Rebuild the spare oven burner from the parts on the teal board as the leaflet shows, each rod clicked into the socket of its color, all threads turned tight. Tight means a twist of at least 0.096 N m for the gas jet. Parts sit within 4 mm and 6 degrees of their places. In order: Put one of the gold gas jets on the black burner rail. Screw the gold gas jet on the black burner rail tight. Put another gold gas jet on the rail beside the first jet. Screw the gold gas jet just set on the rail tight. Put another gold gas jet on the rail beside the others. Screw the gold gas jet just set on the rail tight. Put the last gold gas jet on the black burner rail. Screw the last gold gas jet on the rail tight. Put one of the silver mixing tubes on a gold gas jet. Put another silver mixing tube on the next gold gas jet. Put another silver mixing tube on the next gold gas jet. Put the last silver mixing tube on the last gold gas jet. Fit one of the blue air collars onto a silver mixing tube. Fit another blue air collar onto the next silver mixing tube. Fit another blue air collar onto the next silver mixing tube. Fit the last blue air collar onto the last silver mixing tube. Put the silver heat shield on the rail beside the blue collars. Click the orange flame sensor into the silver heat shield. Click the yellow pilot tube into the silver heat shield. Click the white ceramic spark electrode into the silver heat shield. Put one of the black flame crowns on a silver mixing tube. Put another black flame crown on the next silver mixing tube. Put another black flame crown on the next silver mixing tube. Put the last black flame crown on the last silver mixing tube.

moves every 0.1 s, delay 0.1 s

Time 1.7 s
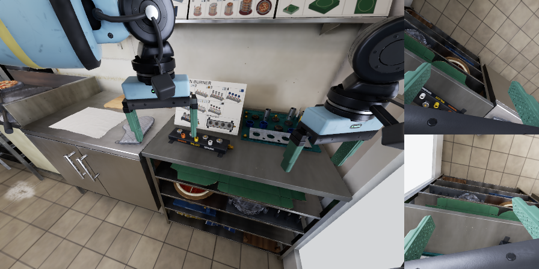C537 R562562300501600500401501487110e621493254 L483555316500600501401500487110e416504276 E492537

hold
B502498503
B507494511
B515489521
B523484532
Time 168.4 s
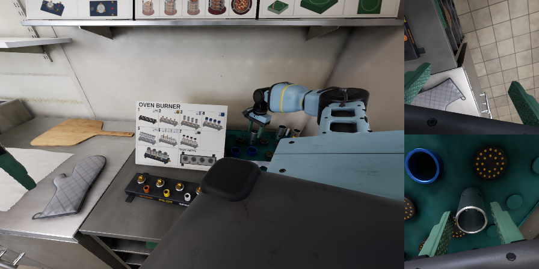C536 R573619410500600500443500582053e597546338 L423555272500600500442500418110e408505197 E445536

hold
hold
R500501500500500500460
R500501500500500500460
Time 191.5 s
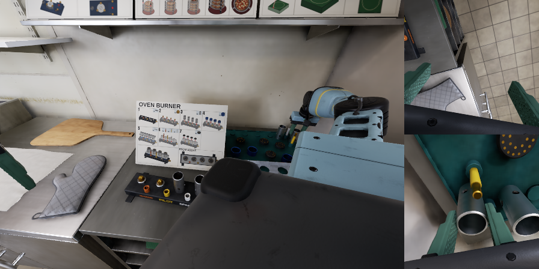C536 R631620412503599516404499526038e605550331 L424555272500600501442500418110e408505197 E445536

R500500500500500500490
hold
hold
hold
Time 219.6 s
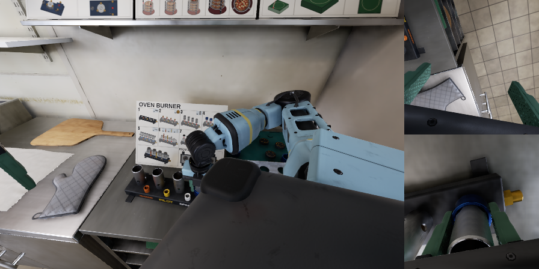C536 R501624328500600501598501479048e572553352 L424555272500600501442500418110e408505197 E445536

hold
hold
R500500501500500500511
hold
R500500500
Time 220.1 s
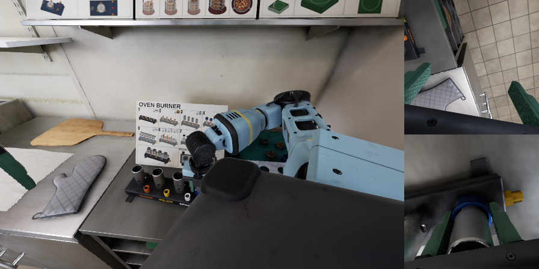C536 R501624328499600501598501479059e573553352 L424555272500600500442500418110e408505197 E445536

hold
R500494500
R500483500
R500469500
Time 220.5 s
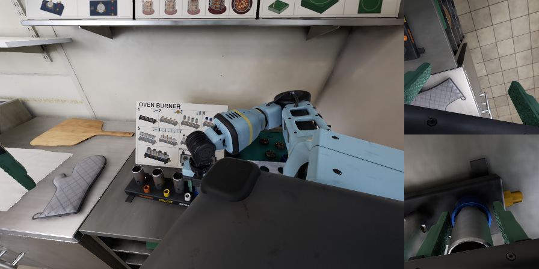C536 R501622328499600501598501479059e573552352 L424555272500600500442500418110e408505197 E445536

R500457500
R503452503500501500500
R508455509499503500500
R517465516498505500500
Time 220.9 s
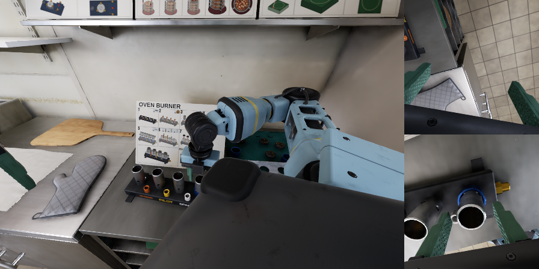C536 R502604329499600501598501478059e578549350 L424555272500600500442500418110e408505197 E445536

R528481522498506500500
R540496526497509500503
R550508528497511501500e554515465
R554514527497512501500e552518458
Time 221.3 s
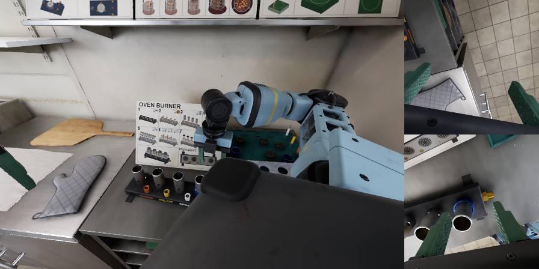C536 R517598339498600497594501467062e597552338 L424555272500600501442500418110e408505197 E445536

R555516528497514501500e543516457
R552517531496514501500e535510461
R548518537496514502500e523508470
R537519544497514502500e509504487
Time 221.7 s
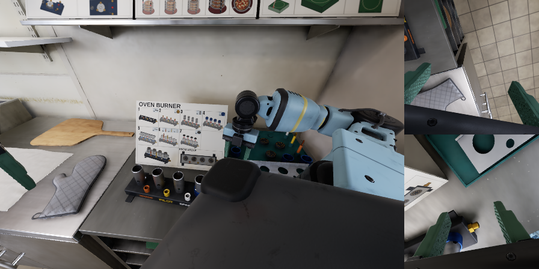C536 R540605352494599491586501449062e613558322 L424554272500600501442500418110e408504197 E445536

R524522551498513501500e497501504
R511521554498511501500
R499521550498510501500
R492521542499508501500
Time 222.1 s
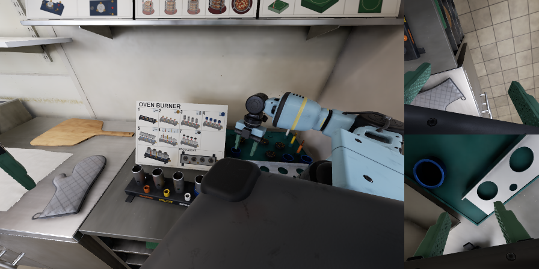C536 R549614373489599488575500434062e608557327 L424554272500600500442500418110e408504197 E445536

R490521532500505501500
R491518522
R493515513
R496510506
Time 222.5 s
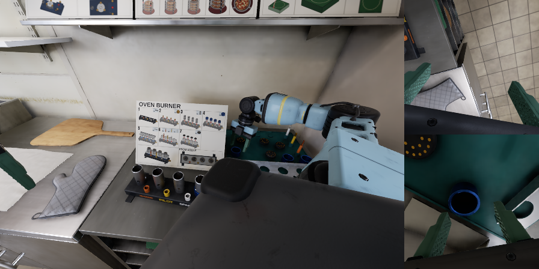C536 R546622385487598487570500429062e601555335 L424554272500600501442500418110e408504197 E445536

R498505502501500500500
hold
hold
hold
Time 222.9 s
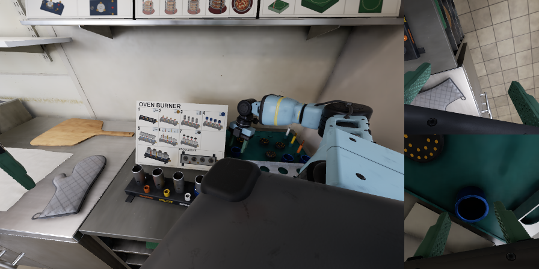C536 R545624386487598488570500429062e601555335 L424554272500600501442500418110e408505197 E445536

R499506499
R499513499
R500514499
R500511500
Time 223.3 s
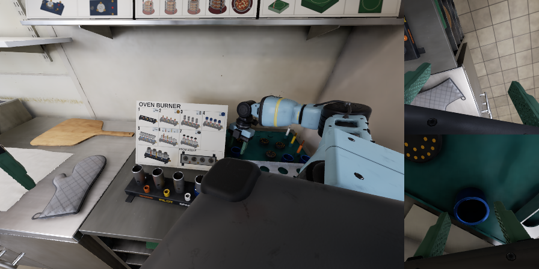C536 R545628386487598488570500429062e600555336 L424554272500600500442500418110e408505197 E445536

R500507500
R500504500
R500502500
hold
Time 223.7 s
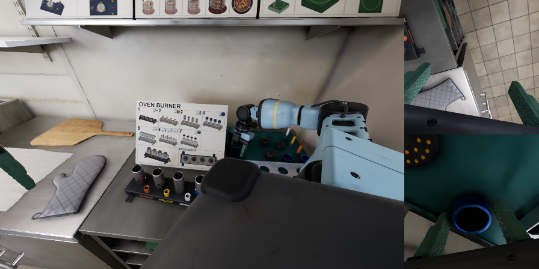C536 R545630386487598488570501429062e600555336 L424554272500600500442500418110e408505197 E445536

hold
R500500500500500500460
R500500500500500500460
R500500500500500500460
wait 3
R500500500500500500460
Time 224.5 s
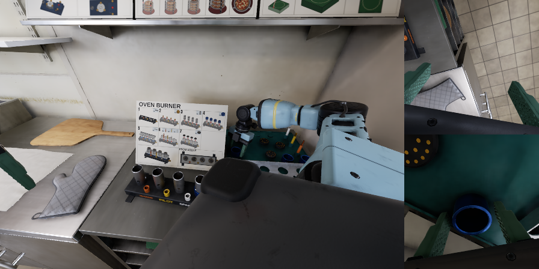C536 R545631386487598488570501429049e600555336 L424554272500600500442500418110e408505197 E445536

R500500500500500500490
R500500500500500500490
R500500500500500500490
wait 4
R501489498
R502477493
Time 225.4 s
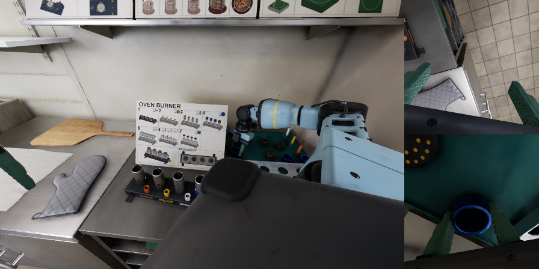C536 R545629386487598488570500429047e600555335 L424554272500600500442500418110e408505197 E445536

R504469482500499500500e517505484
R507466469500497500500e522508477
R508468457500494500500e525509471
R506471448499491500500
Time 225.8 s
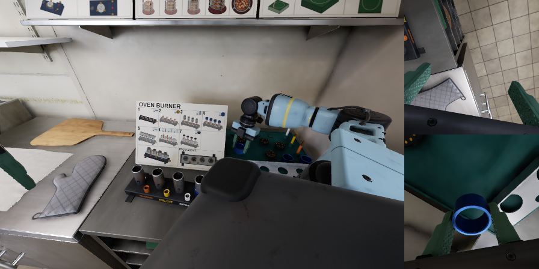C536 R548615373488599489574501432047e610557326 L424554272500600501442500418110e408505197 E445536

R500474443499490500500
R491476443499490500500e515502479
R478481449499489500500e501501497
R465484458499489500500e491498514
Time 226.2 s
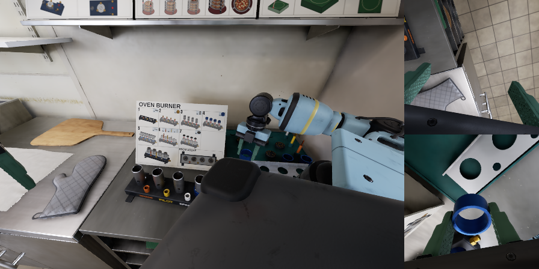C536 R544605350490599488583502444047e615559318 L424554272500600501442500418110e408505197 E445536

R452488468498489500500e475493534
R442489478499488500500e463488547
R438492487499488500500
R437493492499489501500
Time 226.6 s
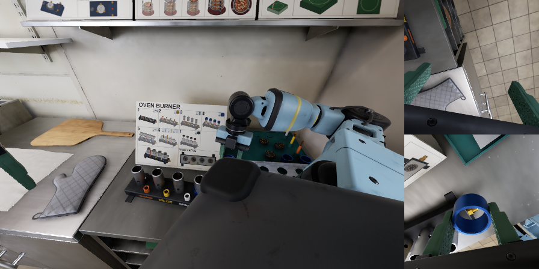C536 R521600340493599485591500459047e600554336 L423555272500600500442500418110e408505197 E445536

R436493493500489501500
R438494493500490501500
R444496491500491501500
R451500488500493500500
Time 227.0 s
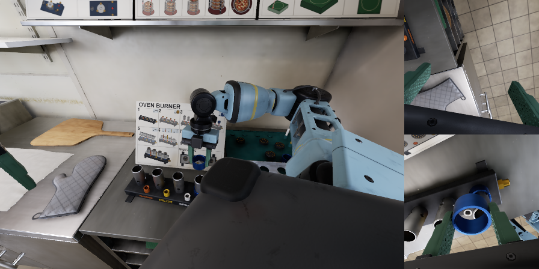C536 R495598337495599484597500474047e574547351 L423555272500600500442500418110e408505197 E445536

R462505487500495500500
R472510487500497501500
R484512491
R494512496
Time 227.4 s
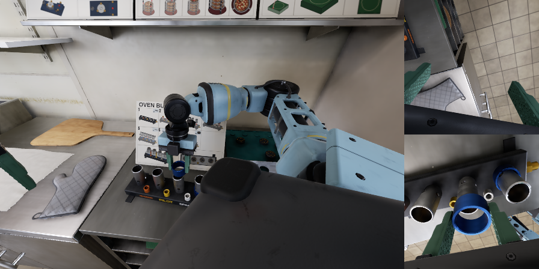C536 R482601331496599484598500479047e560546355 L423555272500600500442500418110e408505197 E445536

R499508499e498499500
hold
hold
hold
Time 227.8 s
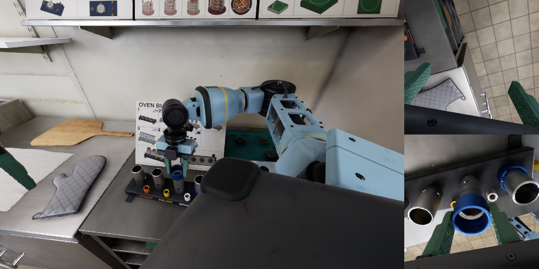C536 R481603331496599484598501479047e559546355 L423555272500600500442500418110e408505197 E445536

hold
R500501500
R500502500
R500504500
R500505500
R500505500
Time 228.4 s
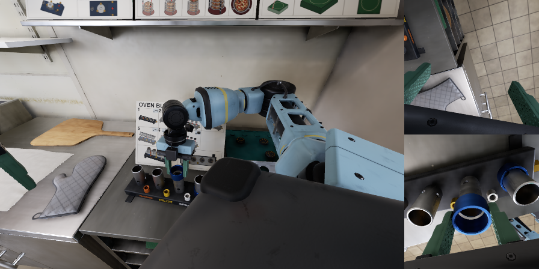C536 R481605331496599484598501479047e559547356 L423555272500600500442500418110e408505197 E445536

R500505500
hold
hold
hold
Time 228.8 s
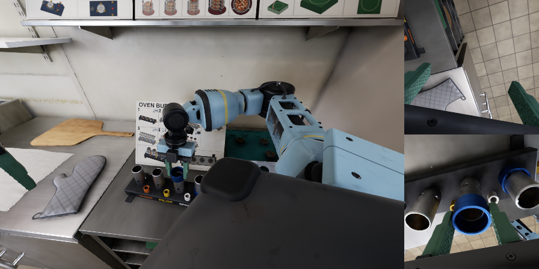C536 R481606331496599484598501479047e559547356 L423555272500600500442500418110e408505197 E445536

R501513500
R501525500
R500532500
R500532500
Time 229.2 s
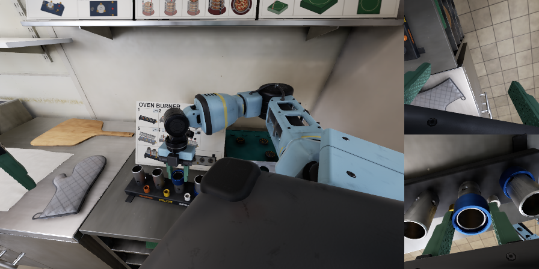C536 R481613331496599484598501479047e558550356 L423555272500600500442500418110e408505197 E445536

R500526500500499500500
R500517500
R500510500
R500506500e499498501
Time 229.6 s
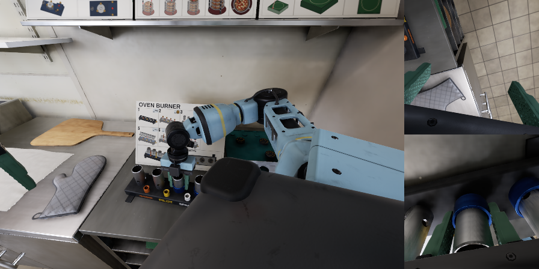C536 R481624331496599484598501480047e557553356 L423555272500600500442500418110e408505197 E445536

R500503500
hold
hold
hold
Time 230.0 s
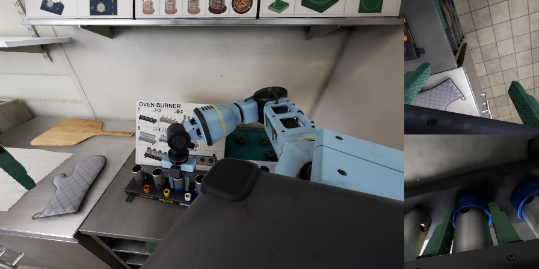C536 R482624331496599484598501480047e557551356 L424554272500600500442500418110e408504197 E445536

R500500500
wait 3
R500500500500500500512
hold
hold
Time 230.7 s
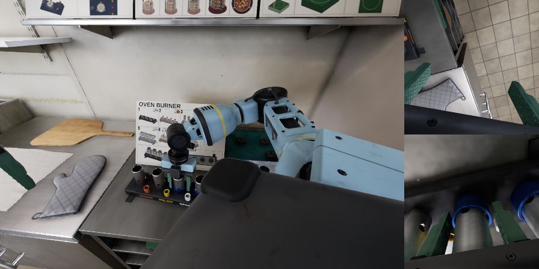C536 R482624331496599484598501480059e557551356 L424554272500600500442500418110e408505197 E445536

hold
R500499500
R500492500
R500481500
R500468500
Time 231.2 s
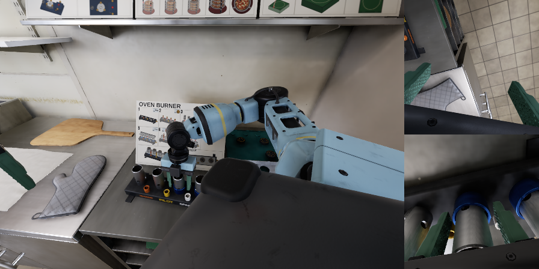C536 R482620331496599484598501480059e558550356 L424554272500600500442500418110e408505197 E445536

R500458500
R504453501
R509452503
R520462507
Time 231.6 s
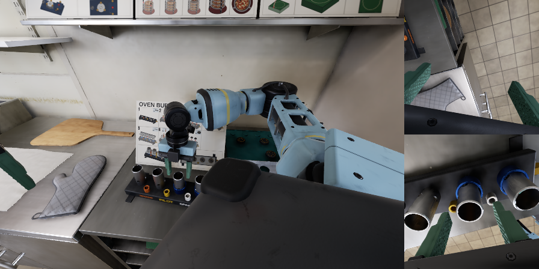C536 R484600332496599484598501479059e562546355 L424554272500600500442500418110e408505197 E445536

R533475511
R545489516499499500500
R554499519500498500500
R558506519500498499500
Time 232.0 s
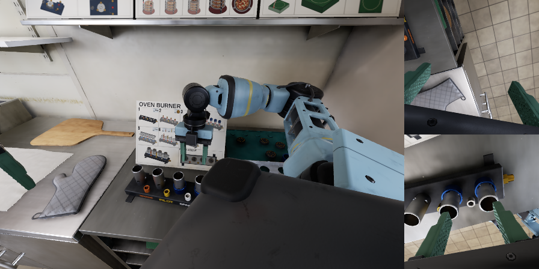C536 R502594338496599484598501481059e581548348 L424554272500600501442500418110e408505197 E445536

R558509519500498499503
R557510520e548517466 Le500500500
R558510520500499500500e542518464
R557509520500498500500e536516464
